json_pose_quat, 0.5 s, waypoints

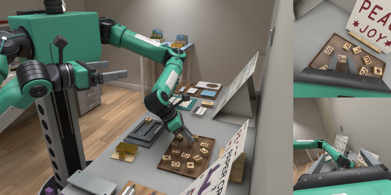R 546 -127 376, 28 96 -7, 96 -28 0, 110. L 673 128 53, 50 39 -78, 62 -79 0, 27. Base. Camera 1024 -542 562, -59 69 -41, 77 64 -3
{"right": {"position": [0.546, -0.127, 0.376], "rotation": [0.409, -0.587, -0.437, -0.546], "gripper": 0.110}, "left": {"position": [0.673, 0.128, 0.053], "rotation": [0.110, -0.891, -0.308, -0.316], "gripper": 0.027}, "base": [0.000, 0.000, 0.000]}

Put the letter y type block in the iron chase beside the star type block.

{"right": {"position": [0.545, -0.127, 0.376], "rotation": [0.408, -0.587, -0.437, -0.546]}, "left": {"position": [0.599, 0.133, 0.086], "rotation": [0.012, -0.942, -0.031, -0.335], "gripper": 0.000}}
